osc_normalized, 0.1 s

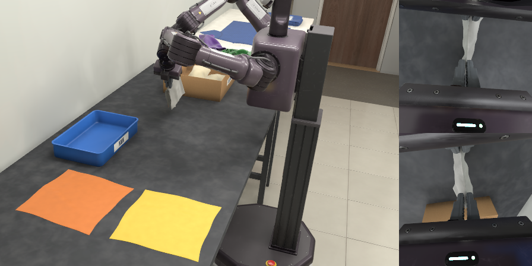R 488 -58 182, 10 -28 -95, 99 4 10, 5. L 489 23 154, 10 -47 -87, -99 -4 -10, 3. Base. Camera -145 1721 845, 24 -86 -45, -95 -30 6

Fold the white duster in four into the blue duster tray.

[0.001, -0.014, 0.008, -0.081, 0.005, -0.001, 0.93, 0.001, -0.025, -0.018, -0.071, -0.002, 0.000, 0.90, 0.000, 0.000, 0.000]
